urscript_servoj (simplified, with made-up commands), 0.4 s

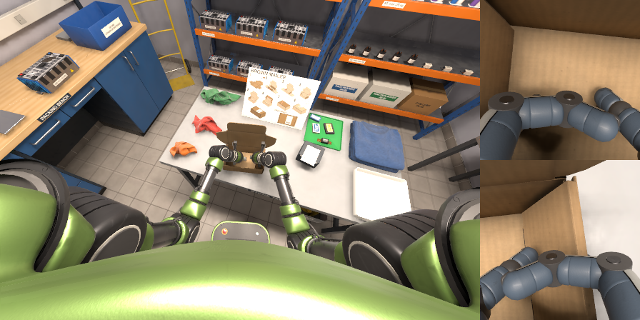R joints -16 -5 101 26 -63 95, 525 -91 48, 46 -16 -88, -11 -99 12, 11, tips 0 -27 146, 12 -21 99, -12 22 147. L joints -16 -1 94 33 -67 89, 526 63 24, 39 5 -92, -3 -100 -7, 21, tips 0 39 147, 12 21 98, -12 -20 148. Torso joints 706. Base. Camera 91 6 871, 45 3 -89, 6 -100 0
right: servoj([-0.2717, -0.0893, 1.7715, 0.4456, -1.0970, 1.6636])
right: rq_move(234)
right: set_thumb([0.000, -0.027, 0.146])
right: set_index([0.012, -0.021, 0.099])
right: set_middle([-0.012, 0.022, 0.147])
left: servoj([-0.2717, -0.0152, 1.6422, 0.5752, -1.1741, 1.5546])
left: rq_move(213)
left: set_thumb([0.000, 0.039, 0.147])
left: set_index([0.012, 0.021, 0.098])
left: set_middle([-0.012, -0.020, 0.148])
set_torso([0.706])
set_base([0.000, 0.000, 0.0000])

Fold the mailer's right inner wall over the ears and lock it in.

right: servoj([-0.2097, -0.0963, 1.9145, 0.5368, -1.2301, 1.6483])
right: rq_move(233)
right: set_thumb([0.000, -0.026, 0.145])
right: set_index([0.012, -0.022, 0.097])
right: set_middle([-0.012, 0.026, 0.148])
left: servoj([-0.2690, -0.0132, 1.6103, 0.5812, -1.1570, 1.5433])
left: rq_move(210)
left: set_thumb([0.000, 0.040, 0.147])
left: set_middle([-0.012, -0.020, 0.149])
set_base([0.000, 0.000, -0.0002])
